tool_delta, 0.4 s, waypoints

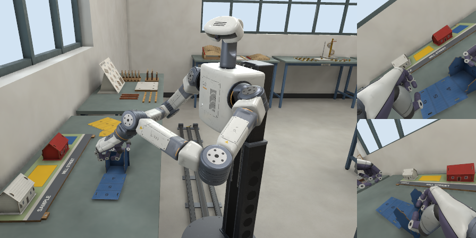R -261 598 1113, 9 60 -79, -97 -13 -21, 6, tips 19 31 102, 18 61 108, 6 43 74, -10 40 66, -21 39 60. L -259 531 923, -4 99 13, 100 4 1, 4, tips 17 -33 107, 18 -61 108, 6 -43 74, -10 -40 66, -21 -39 60. Base. Camera 673, 1 36 93, 100 -2 0

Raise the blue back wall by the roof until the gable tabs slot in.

R491498508500499500507t490493503i500499499m500500500r500500501l501500499 L440493571500499500499t500500499i500500500m500500500r499500500l500500499 B500499500
